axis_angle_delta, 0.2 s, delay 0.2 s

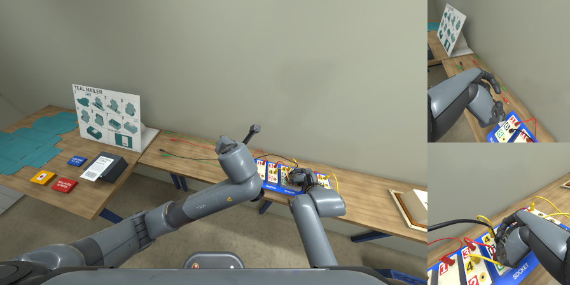R 445 -337 60, 59 40 -70, 42 -89 -15, 0, tips 14 36 108, 25 55 110, 6 45 63, -14 43 56. L 483 -88 206, 46 -56 -69, -64 -75 18, 7, tips 17 -30 107, 25 -63 109, 6 -43 75, -13 -41 67. Base. Head 0 48. Camera 128 1 622, 67 0 -74, 0 -100 0

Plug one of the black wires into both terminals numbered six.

right position: 0.1 -0.2 -0.4; thumb: 0.8 2.7 -1.8; index: -0.2 -2.4 -2.1; middle: 0.0 0.0 0.0; ring: 0.0 0.0 0.0
left position: 0.0 -0.1 0.0; thumb: 0.0 0.0 0.0; index: 0.0 0.0 0.0; middle: 0.0 0.0 0.0; ring: 0.0 0.0 0.0
base: 0.0 0.0 0.0
